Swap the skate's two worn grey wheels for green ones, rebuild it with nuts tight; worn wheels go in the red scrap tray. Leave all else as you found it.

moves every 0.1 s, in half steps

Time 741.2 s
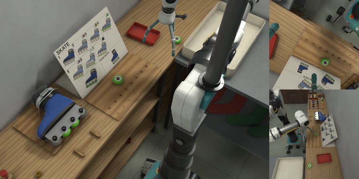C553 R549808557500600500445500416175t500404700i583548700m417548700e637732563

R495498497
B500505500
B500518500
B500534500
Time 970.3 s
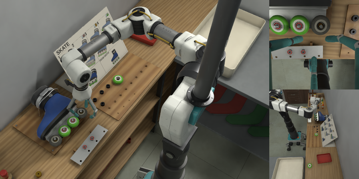C553 R456840470500600500590500544061t500463700i532519699m468518699e518755533

R492496509
R494496510
R495496509
R495494509
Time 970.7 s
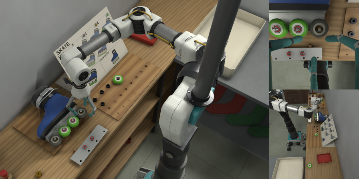C553 R455840472500600500590500544061t500463700i532519699m468518699e518754534

R493494508
R492496509
R492496509
R494496510
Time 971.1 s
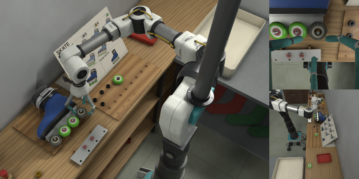C553 R454840474500600500590500544061t500463700i532519699m468518699e518754534

R495498509
R495500509
R493504508
R493508508
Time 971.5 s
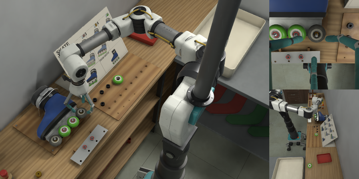C553 R453840476500600500590500544061t500463700i532519699m468518699e519754534

R495512509
R496516507
R496516507
R495516504
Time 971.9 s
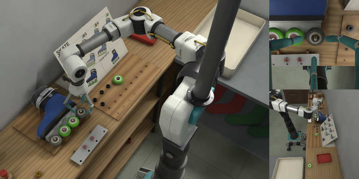C553 R452843478500600500590500544061t500463700i532519699m468518699e519755534

R495514504
R495512504
R497508505
R498504503
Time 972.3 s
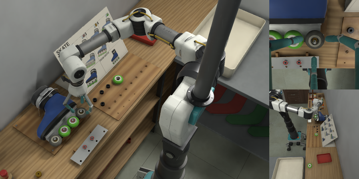C553 R451845479500600500590500544061t500463700i532519699m468518699e519757534

R499502502
hold
hold
hold
R499510497
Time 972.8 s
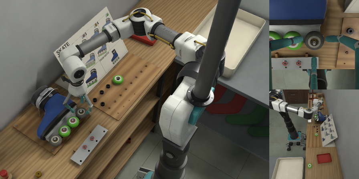C553 R451846479500600500590500544061t500463700i532519699m468518699e519757534

R499522497
R501534498
R501536498
R501536498
